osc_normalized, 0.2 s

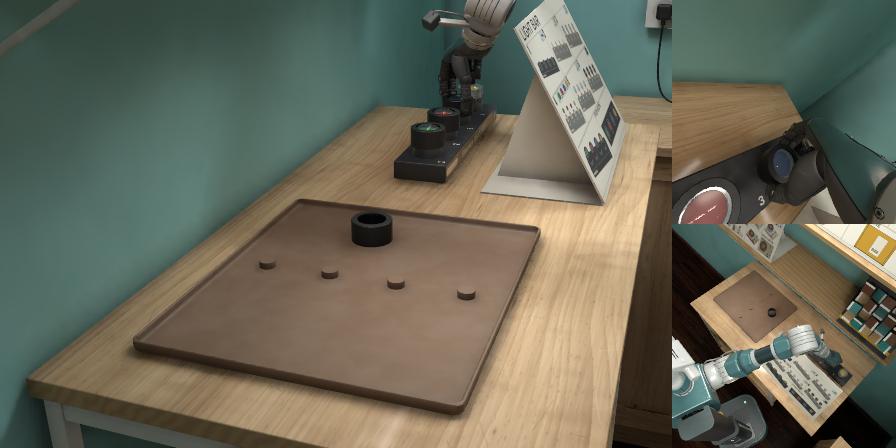R -34 -687 78, 0 0 -100, -61 -79 0, 58, tips 15 9 125, 24 83 125, 6 82 125, -10 40 66, -21 39 60. Base. Camera 1321 112 494, -71 -58 -39, -62 78 -3

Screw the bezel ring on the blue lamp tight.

[0.000, 0.000, 0.000, 0.000, 0.000, 0.000, -0.08, 0.000, -0.010, 0.000, 0.000, -0.034, 0.000, 0.006, 0.001, 0.001, 0.000, 0.000, 0.000, 0.000, 0.000, 0.000, 0.000, 0.000, 0.000]
